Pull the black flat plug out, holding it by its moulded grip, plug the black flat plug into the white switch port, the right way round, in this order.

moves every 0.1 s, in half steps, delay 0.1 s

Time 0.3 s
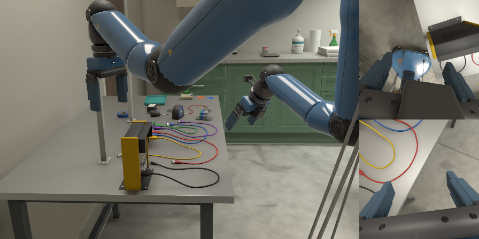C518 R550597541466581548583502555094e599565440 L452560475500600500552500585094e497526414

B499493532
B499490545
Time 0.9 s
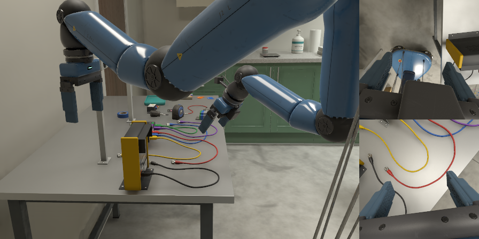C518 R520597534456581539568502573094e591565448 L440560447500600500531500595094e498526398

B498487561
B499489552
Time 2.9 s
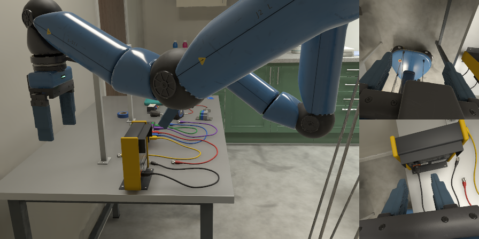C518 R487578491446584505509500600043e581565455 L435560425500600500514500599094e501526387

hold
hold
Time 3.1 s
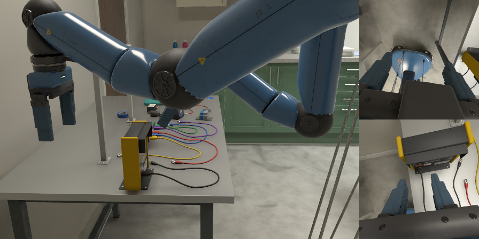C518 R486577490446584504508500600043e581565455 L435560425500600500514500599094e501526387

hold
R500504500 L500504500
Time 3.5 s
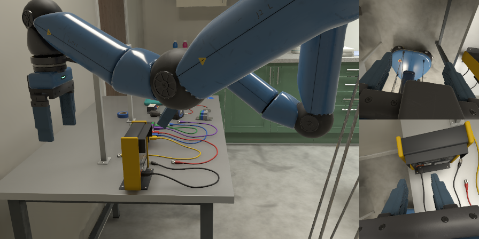C518 R486579490446584504508500600043e581566455 L435562425500600500514500599094e501527387

R500540500e500542500 L500540500e500542500
R500550500e503542499 L500550500e503544499
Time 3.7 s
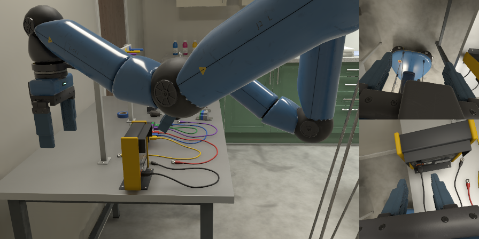C518 R487583490446584504508500600043e581571455 L435566425500600500514500599094e501532387

R500550500e503540497 L500550500e503544499
R500544500e503540499 L500544500e501542498
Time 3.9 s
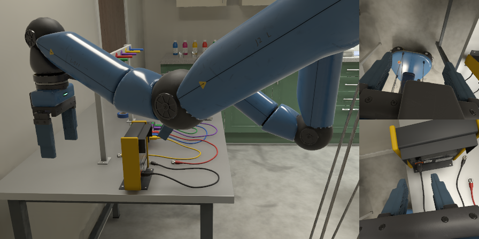C518 R486589490446584504508500600043e582575454 L435572425500600500514500599094e501537386

R500538500e500540500 L500538500e500540500
R503538499e500540500 L503538499e500540500
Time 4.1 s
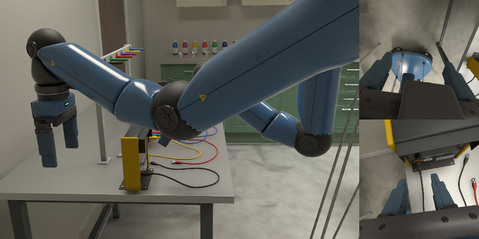C518 R486594490446584504508500600043e582580454 L435577425500600500514500599094e501541386

R501538498e500540500 L501538498e500540500
R500538500e500540500 L500538500e500540500
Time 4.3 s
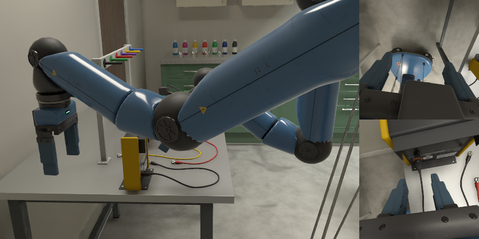C518 R487598490446584504508500600043e582584454 L435581425500600500514500599094e501546386

R500538500e497540501 L500538500e500540500
R500530500e495540502 L500530500e499538502
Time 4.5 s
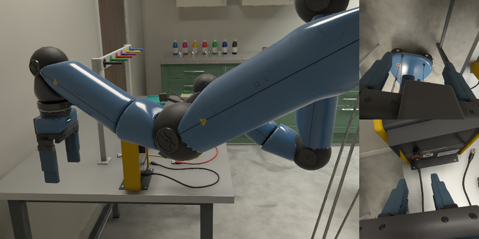C518 R486603490446584504508500600043e582589454 L435586425500600500514500599094e501550386

R500516500e494530504 L500516500e497526501
hold
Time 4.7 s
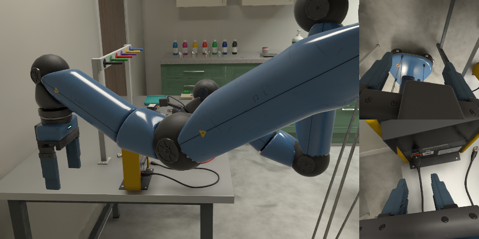C518 R486605490446584504508500600043e581593455 L435588425500600500514500599094e501553387

hold
hold
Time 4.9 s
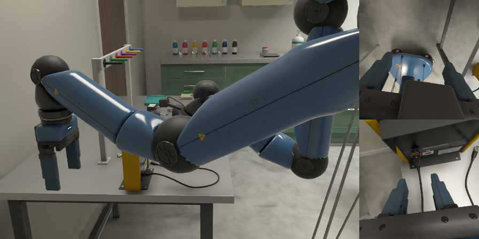C518 R486605490446584504508500600043e581593455 L435587425500600500514500599094e501553387

hold
hold
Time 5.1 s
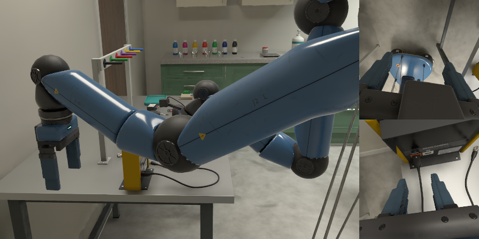C518 R487605490446584504508500600043e581593455 L435587425500600500514500599094e501553387

R489518500
R476536501
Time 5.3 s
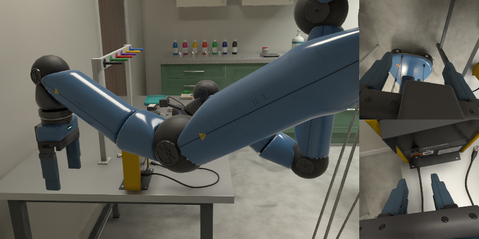C518 R486606490446584504508500600043e581593455 L435588425500600500514500599094e501553387

R469546503500498500500
R467548502
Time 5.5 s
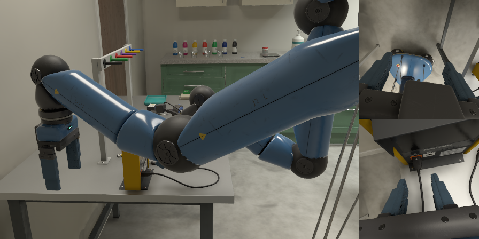C518 R482611491446584504507500600043e580593455 L435588425500600500514500599094e501553387

R472542500
R480530501
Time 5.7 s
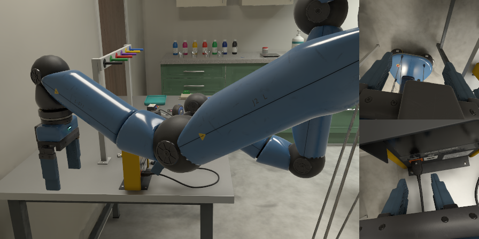C518 R479616491446584503507500600043e579593456 L435588425500600500514500599094e501553387

R487522501
R489516500
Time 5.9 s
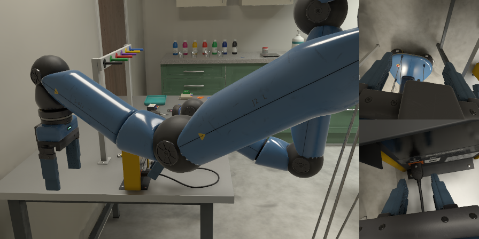C518 R477619491446584504507500600043e578593456 L435588425500600500514500599094e501553387

R494510500
hold
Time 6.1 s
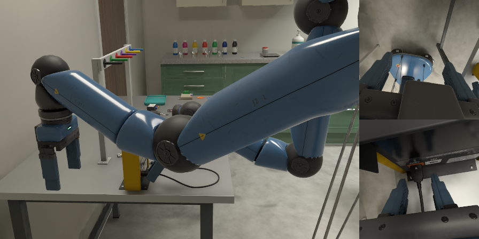C518 R476620491446584504507500600043e578593456 L435588425500600500514500599094e501553387

hold
R502498501500500500460
R502498501500500500460
R500500500500500500460
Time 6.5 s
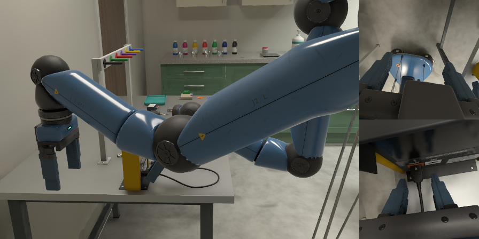C518 R476620491446584504507500600043e578593456 L435588425500600500514500599094e501553387

hold
hold
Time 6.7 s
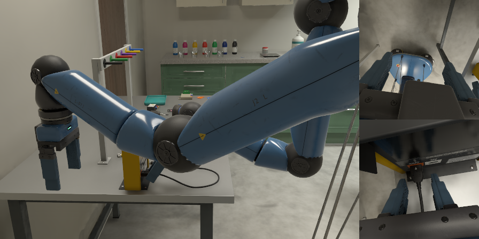C518 R476620491446584504507500600030e578593456 L435588425500600500514500599094e501553387

R500498500500500500470
hold
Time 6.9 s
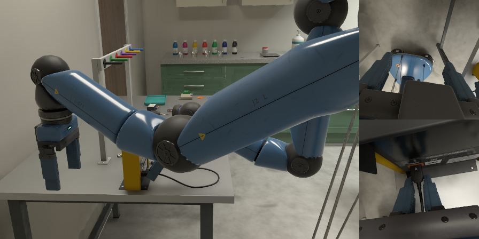C518 R476620491446584504507500600019e578593456 L435588425500600500514500599094e501553387

hold
hold
hold
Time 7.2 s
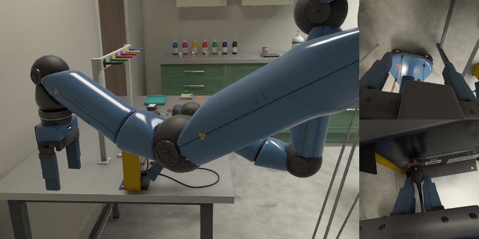C518 R476620491446584504507500600019e578593456 L435588425500600500514500599094e501553387

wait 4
R501498498
hold
hold
R511498498
R525498497
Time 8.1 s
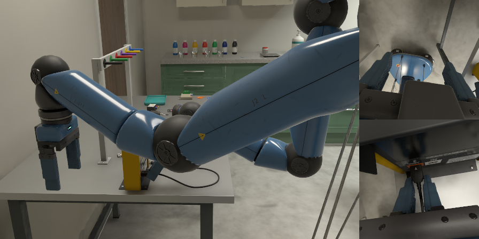C518 R476620491446584504507500600019e578593456 L435588425500600500514500599094e501553387

R534498496
R538498496
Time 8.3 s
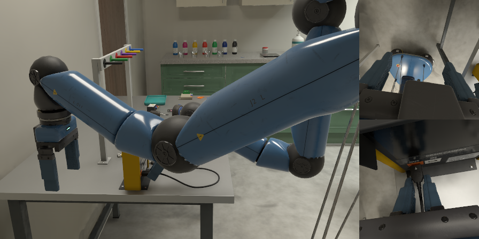C518 R478620491445584504507500600019e581593455 L434588425500600500514500599094e500553387

R527498496
hold
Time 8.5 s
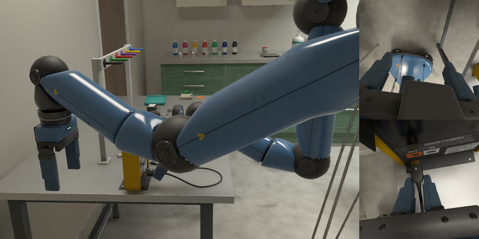C518 R482620490445584504507500600019e583593454 L435587425500600500514500599094e501553387

hold
hold
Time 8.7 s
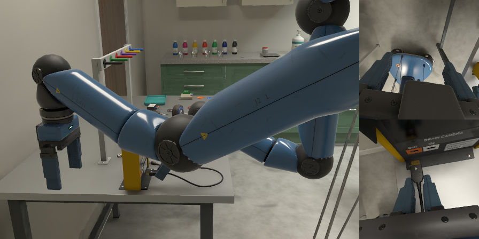C518 R482620490446584504507500600019e583593454 L435587425500600500514500599094e501553387

hold
hold
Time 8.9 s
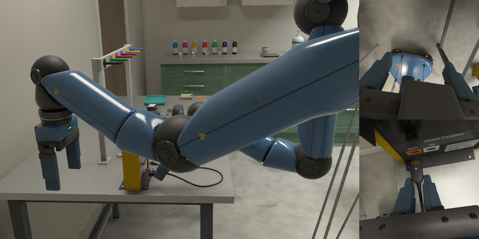C518 R482620490446584504507500600019e583593454 L435588425500600500514500599094e501553387

hold
R511478511
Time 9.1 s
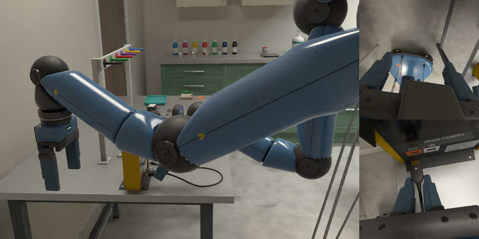C518 R482620490446584504507500600019e583593454 L435588425500600500514500599094e501553387

R517456522
R523436535
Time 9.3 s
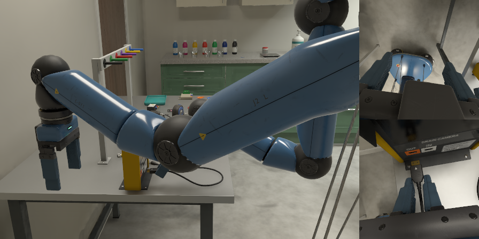C518 R484615492446584504507500600019e582593454 L435588425500600500514500599094e501553387

R528426545
R527430562
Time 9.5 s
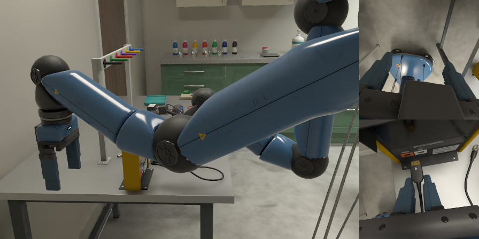C518 R487607497445584504507500600019e579593456 L435588425500600500514500599094e501553387

R523444580
R515460594500500500500
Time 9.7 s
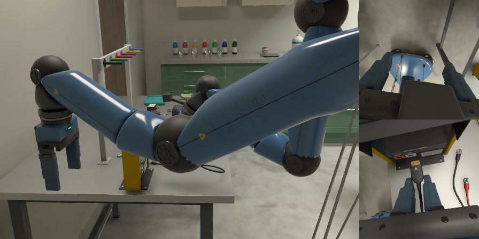C518 R489601506445584503507500600019e574592460 L435588425500600500514500599094e501553387

R510474602
R504486605500500500500
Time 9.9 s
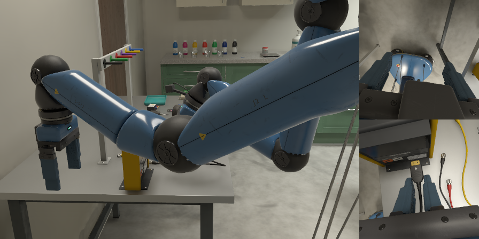C518 R490598517445584503506501600019e569591467 L435588425500600500514500599094e501553387

R502494604501500503500
R502496604
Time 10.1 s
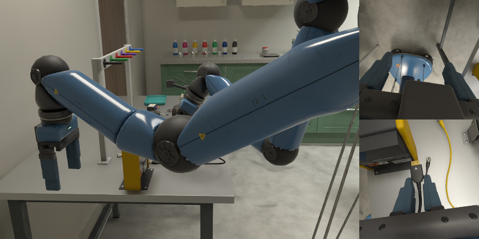C518 R490597529445583503506501600019e566590473 L435588425500600500514500599094e501553387

R502498604
R501500603
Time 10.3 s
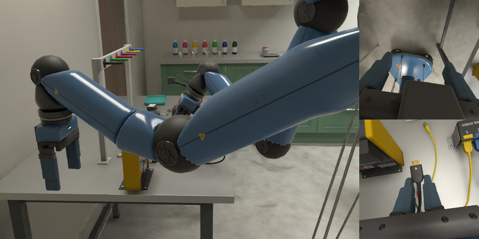C518 R491597541444583503506501600019e563587481 L435588425500600500514500599094e501553387

R501500603
R499504603501500503500
